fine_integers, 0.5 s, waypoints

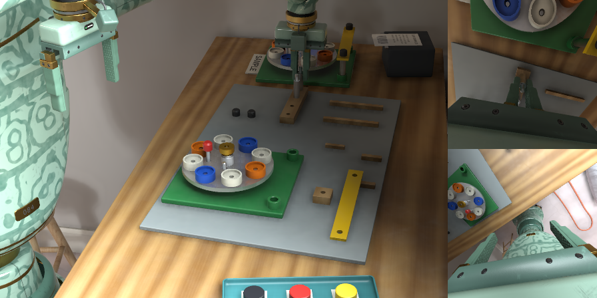R 349 12 294, 0 0 -100, 0 -100 0, 110. L 371 656 64, 0 0 -100, 94 35 0, 13. Base. Camera 1135 -722 794, -50 70 -51, 82 57 -4
34860,1206,29444,31414,-5,-29,11000,37105,65588,6372,17963,25764,9,1279,0,0,0

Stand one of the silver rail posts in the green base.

34865,1187,29443,31417,-6,-21,11000,37598,64434,13736,17958,25761,13,703,-10,-6,0
